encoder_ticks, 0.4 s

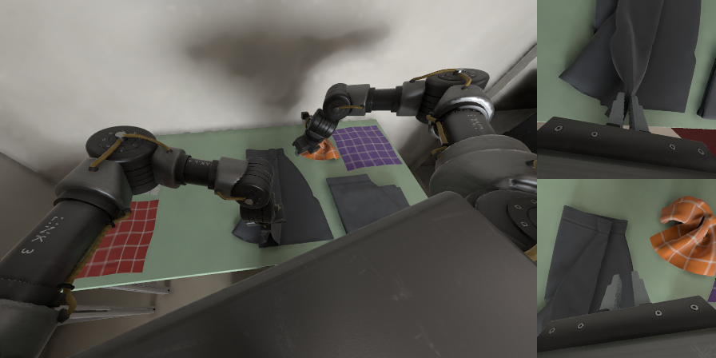R joints 81 52 -101 102 -57 -22 -55, 559 -347 933, 34 6 -94, 18 -98 0, 19. L joints 80 -16 -108 104 -72 -26 10, 336 -118 916, 15 -20 -97, -32 -94 14, 10. Torso joints 833. Base. Head -22 56. Camera 116 -27 1517, 52 -21 -83, -37 -93 0
2969,2640,903,3211,1397,1802,1420,19,2959,1867,823,3230,1232,1750,2164,10,833,0,0,2048,1798,2684

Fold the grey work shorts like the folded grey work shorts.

2968,2644,903,3215,1398,1802,1417,19,2962,1898,819,3270,1213,1737,2226,6,833,0,0,2001,1799,2684
